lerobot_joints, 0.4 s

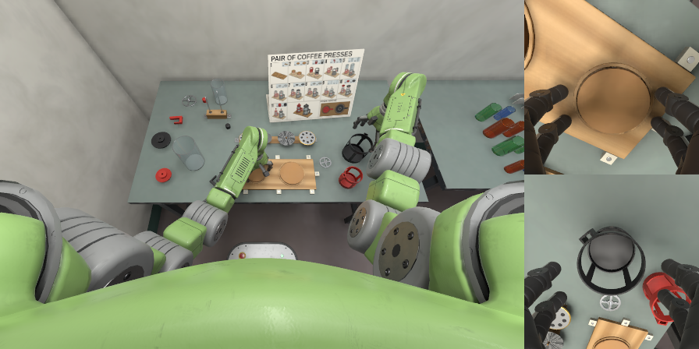R joints 25 24 47 18 145 108 -81, 575 -431 149, 0 0 -100, -93 -36 0, 105, tips 18 -61 147, 18 60 146, -18 60 146, -18 -60 146. L joints -24 2 27 62 144 111 108, 471 25 31, 0 0 -100, -50 87 0, 90, tips 19 53 147, 18 -53 146, -18 -54 147, -18 54 147. Torso joints 827. Base. Head 0 66. Camera 93 -2 850, 40 0 -91, 0 -100 0
{"right_j1.pos": 25.4, "right_j2.pos": 24.3, "right_j3.pos": 47.4, "right_j4.pos": 17.6, "right_j5.pos": 145.4, "right_j6.pos": 108.4, "right_j7.pos": -81.1, "right_grip.pos": 83, "right_thumb_x.pos": 18.4, "right_thumb_y.pos": -60.7, "right_thumb_z.pos": 146.6, "right_index_x.pos": 18.4, "right_index_y.pos": 60.1, "right_index_z.pos": 146.4, "right_middle_x.pos": -18.4, "right_middle_y.pos": 60.1, "right_middle_z.pos": 146.4, "right_ring_x.pos": -18.4, "right_ring_y.pos": -60.1, "right_ring_z.pos": 146.4, "left_j1.pos": -23.8, "left_j2.pos": 2.3, "left_j3.pos": 26.6, "left_j4.pos": 61.7, "left_j5.pos": 144.2, "left_j6.pos": 110.6, "left_j7.pos": 108.0, "left_grip.pos": 72, "left_thumb_x.pos": 18.5, "left_thumb_y.pos": 53.0, "left_thumb_z.pos": 146.5, "left_index_x.pos": 18.4, "left_index_y.pos": -53.4, "left_index_z.pos": 146.4, "left_middle_x.pos": -18.4, "left_middle_y.pos": -53.5, "left_middle_z.pos": 146.7, "left_ring_x.pos": -18.4, "left_ring_y.pos": 53.9, "left_ring_z.pos": 146.8, "t1.pos": 827.2, "forward.pos": 0.0, "left.pos": 0.0, "turn_left.pos": 0.0, "pan.pos": 0.0, "tilt.pos": 66.0}

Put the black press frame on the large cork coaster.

{"right_j1.pos": 25.4, "right_j2.pos": 23.7, "right_j3.pos": 48.4, "right_j4.pos": 16.8, "right_j5.pos": 146.0, "right_j6.pos": 107.3, "right_j7.pos": -113.6, "right_grip.pos": 83, "right_thumb_x.pos": 18.4, "right_thumb_y.pos": -60.6, "right_thumb_z.pos": 146.3, "right_index_x.pos": 18.4, "right_index_y.pos": 60.4, "right_index_z.pos": 146.3, "right_middle_x.pos": -18.4, "right_middle_y.pos": 60.4, "right_middle_z.pos": 146.3, "right_ring_x.pos": -18.4, "right_ring_y.pos": -60.4, "right_ring_z.pos": 146.3, "left_j1.pos": -20.5, "left_j2.pos": -2.2, "left_j3.pos": 31.9, "left_j4.pos": 65.9, "left_j5.pos": 140.5, "left_j6.pos": 117.6, "left_j7.pos": 100.9, "left_grip.pos": 57, "left_thumb_x.pos": 18.5, "left_thumb_y.pos": 43.4, "left_thumb_z.pos": 146.5, "left_index_x.pos": 18.4, "left_index_y.pos": -42.2, "left_index_z.pos": 146.3, "left_middle_x.pos": -18.4, "left_middle_y.pos": -43.3, "left_middle_z.pos": 146.7, "left_ring_x.pos": -18.4, "left_ring_y.pos": 44.2, "left_ring_z.pos": 146.8, "t1.pos": 829.8, "forward.pos": -0.1, "left.pos": 0.1, "turn_left.pos": 0.0, "pan.pos": 0.0, "tilt.pos": 65.9}
